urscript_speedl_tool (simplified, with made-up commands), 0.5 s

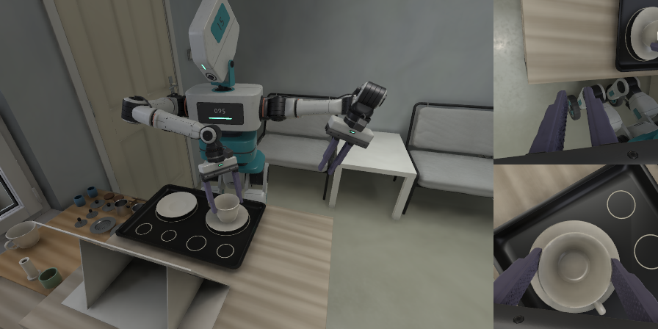R -85 577 705, 17 94 -29, -86 0 -52, 95. L 253 434 705, -33 94 6, -93 -34 16, 24. Base. Camera 1438, -1 50 86, 100 3 0

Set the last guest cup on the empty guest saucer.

right: speedl(in_tool([0.012, 0.000, -0.031, 0.00, 0.00, 0.00]), a=5)
right: rq_move(40)
left: speedl(in_tool([0.000, 0.000, 0.000, 0.00, 0.00, 0.00]), a=5)
left: rq_move(207)
set_base([0.000, 0.000, 0.000])
